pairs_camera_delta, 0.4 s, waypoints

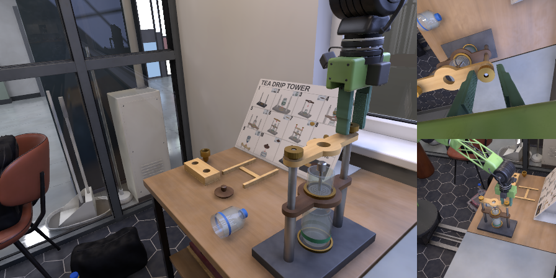R 276 -17 503, 8 93 37, 85 -25 45, 39. Base. Camera 445, -8 -93 -37

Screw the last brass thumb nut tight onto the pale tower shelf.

position x=+0 y=+0 z=+0 rotation rx=-2.9 ry=-34.6 rz=-13.9
